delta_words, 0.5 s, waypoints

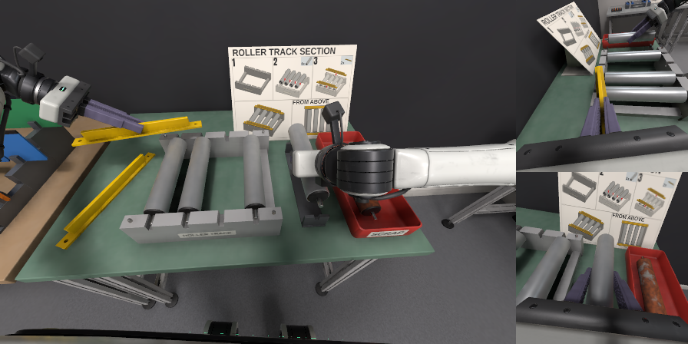R 123 350 357, -5 66 75, 100 0 6, 49. L -329 304 436, 75 63 20, 26 0 -97, 9. Base. Head 2 49. Camera 1254, 0 75 66, 100 0 0

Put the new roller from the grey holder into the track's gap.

R left 38 up 27 near 2 tipaway 0 close 10 L up 1 tipaway 0 close 9 B500500500
